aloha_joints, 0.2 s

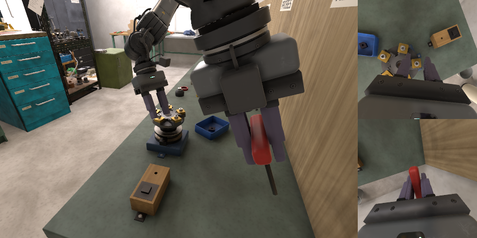R joints 94 37 -124 96 -44 -19 -124, 577 -219 278, 41 2 -91, 91 -1 41, 21. L joints 57 35 -118 114 -14 -55 -83, 328 55 152, 40 -27 -88, -55 -84 0, 36. Torso joints 649. Base. Camera 526 -423 424, -24 84 -50, 96 28 1
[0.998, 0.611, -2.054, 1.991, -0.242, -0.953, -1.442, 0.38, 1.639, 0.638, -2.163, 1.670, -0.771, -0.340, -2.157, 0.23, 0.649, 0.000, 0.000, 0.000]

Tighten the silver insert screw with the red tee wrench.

[1.004, 0.625, -2.033, 2.020, -0.283, -0.964, -1.421, 0.38, 1.639, 0.627, -2.164, 1.686, -0.780, -0.344, -2.160, 0.00, 0.649, 0.000, 0.000, 0.000]
